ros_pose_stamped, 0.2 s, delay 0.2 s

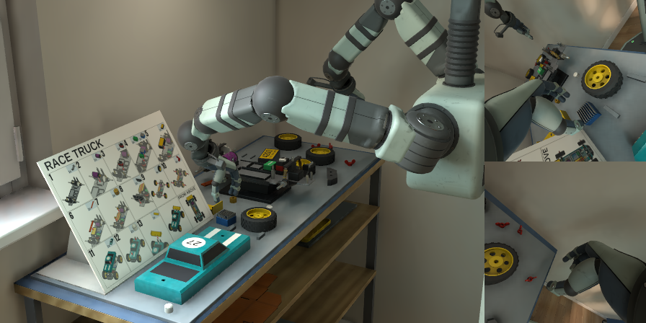R 437 -346 149, -2 -1 -100, -20 -98 1, 31, tips 13 9 104, 12 69 105, 5 36 62, -9 34 55. L 551 174 85, 1 0 -100, 16 99 0, 49, tips 13 -9 104, 20 -70 105, 5 -70 105, -9 -33 55. Base. Camera -308 1563 772, 47 -81 -35, -87 -50 -1
right_pose: {position: {x: 0.4368, y: -0.3462, z: 0.1490}, orientation: {x: 0.995, y: -0.102, z: -0.008, w: 0.004}}
right_gripper: {position: 0.0306}
right_thumb: {thumb_x: 0.0130, thumb_y: 0.0094, thumb_z: 0.1043}
right_index: {index_x: 0.0123, index_y: 0.0687, index_z: 0.1053}
right_middle: {middle_x: 0.0051, middle_y: 0.0365, middle_z: 0.0622}
right_ring: {ring_x: -0.0087, ring_y: 0.0339, ring_z: 0.0552}
left_pose: {position: {x: 0.5507, y: 0.1740, z: 0.0854}, orientation: {x: 0.081, y: 0.997, z: -0.001, w: 0.005}}
left_gripper: {position: 0.0485}
left_thumb: {thumb_x: 0.0129, thumb_y: -0.0086, thumb_z: 0.1041}
left_index: {index_x: 0.0199, index_y: -0.0696, index_z: 0.1052}
left_middle: {middle_x: 0.0050, middle_y: -0.0699, middle_z: 0.1054}
left_ring: {ring_x: -0.0088, ring_y: -0.0333, ring_z: 0.0549}
base: {forward: 0.0000, left: 0.0000, turn_left: 0.000}

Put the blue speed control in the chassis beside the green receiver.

right_pose: {position: {x: 0.4371, y: -0.3462, z: 0.1489}, orientation: {x: 0.995, y: -0.102, z: -0.008, w: 0.004}}
right_gripper: {position: 0.0305}
right_thumb: {thumb_x: 0.0129, thumb_y: 0.0095, thumb_z: 0.1044}
right_index: {index_x: 0.0129, index_y: 0.0692, index_z: 0.1053}
right_middle: {middle_x: 0.0051, middle_y: 0.0364, middle_z: 0.0617}
right_ring: {ring_x: -0.0087, ring_y: 0.0339, ring_z: 0.0553}
left_pose: {position: {x: 0.5506, y: 0.1745, z: 0.0442}, orientation: {x: 0.085, y: 0.996, z: -0.001, w: 0.004}}
left_gripper: {position: 0.0483}
left_thumb: {thumb_x: 0.0129, thumb_y: -0.0087, thumb_z: 0.1041}
left_index: {index_x: 0.0200, index_y: -0.0693, index_z: 0.1052}
left_middle: {middle_x: 0.0050, middle_y: -0.0697, middle_z: 0.1053}
left_ring: {ring_x: -0.0088, ring_y: -0.0333, ring_z: 0.0550}
